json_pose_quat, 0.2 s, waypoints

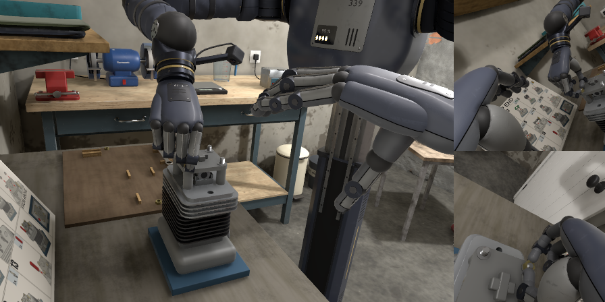R 545 -26 1056, -1 0 -100, 61 79 0, 1, tips 18 36 105, 18 60 108, 6 45 63, -10 42 56, -22 41 51. L 594 196 1166, 3 -65 -76, -4 76 -65, 96, tips 15 12 123, 21 -106 124, 4 -107 125, -13 -107 121, -28 -103 103. Base. Camera 895 335 1286, -72 -58 -36, -65 76 7
{"right": {"position": [0.545, -0.026, 1.056], "rotation": [0.004, -0.323, -0.946, -0.001], "gripper": 0.001, "thumb": [0.018, 0.036, 0.105], "index": [0.018, 0.060, 0.108], "middle": [0.006, 0.045, 0.063], "ring": [-0.010, 0.042, 0.056], "little": [-0.022, 0.041, 0.051]}, "left": {"position": [0.594, 0.196, 1.166], "rotation": [0.009, -0.022, 0.939, -0.344], "gripper": 0.096, "thumb": [0.015, 0.012, 0.123], "index": [0.021, -0.106, 0.124], "middle": [0.004, -0.107, 0.125], "ring": [-0.013, -0.107, 0.121], "little": [-0.028, -0.103, 0.103]}, "base": [0.000, 0.000, 0.000]}

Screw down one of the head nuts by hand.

{"right": {"position": [0.546, -0.027, 1.055], "rotation": [0.000, -0.361, -0.932, 0.001], "gripper": 0.004, "thumb": [0.018, 0.033, 0.105], "index": [0.018, 0.063, 0.108], "middle": [0.006, 0.044, 0.064], "ring": [-0.010, 0.041, 0.058], "little": [-0.022, 0.041, 0.053]}, "left": {"thumb": [0.016, 0.012, 0.123], "middle": [0.004, -0.106, 0.125], "little": [-0.028, -0.105, 0.103]}}
